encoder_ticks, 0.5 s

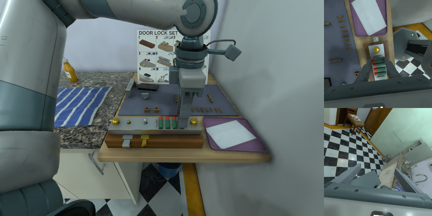R joints 147 -7 0 117 118 -75 36, -145 -2 443, -37 78 -51, 60 61 52, 128. L joints 130 29 -99 122 125 -82 20, 416 83 87, 1 0 -100, -93 -37 -1, 48. Torso joints 529. Base. Head 22 39. Camera 132 33 350, 72 30 -63, 38 -92 0
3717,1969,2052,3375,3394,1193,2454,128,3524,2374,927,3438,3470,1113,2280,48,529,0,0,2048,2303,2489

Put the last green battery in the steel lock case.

3717,1969,2052,3375,3394,1193,2454,128,3511,2373,922,3442,3461,1121,2283,36,529,0,0,2048,2303,2489
